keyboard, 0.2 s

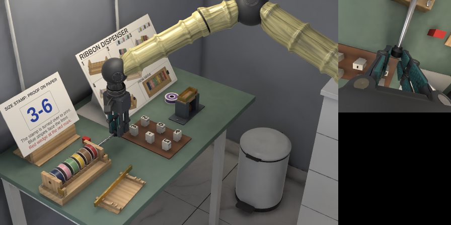R -170 1088 1432, 0 100 1, -81 0 58, 25. Camera 1153, 0 58 81, 100 0 0

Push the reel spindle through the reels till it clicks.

> a13 r2 s19 x25
